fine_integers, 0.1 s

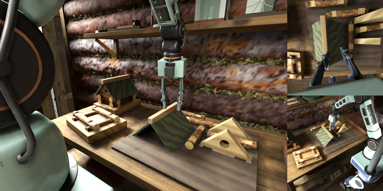R 560 33 170, 12 2 -99, 17 -99 0, 44. Base. Camera 3 -214 391, 78 55 -29, 57 -82 -1
55971,3276,16982,-31178,-2666,-1823,4418,0,0,0

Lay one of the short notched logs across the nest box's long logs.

58029,-803,14679,-31311,-788,-2130,4418,-22,-14,4
